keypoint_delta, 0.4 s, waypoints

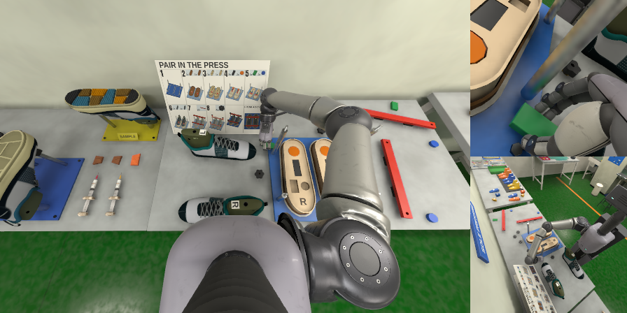R 149 614 331, 22 97 -7, -31 0 -95, 25, tips 13 17 104, 20 55 106, 5 55 106, -9 34 55. Base. Head 0 66. Camera 1442, 0 91 41, 100 0 0

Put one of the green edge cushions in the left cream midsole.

R500486501495501484506501517t501513497i499494498m500496498r500500497 B500500500 E500500
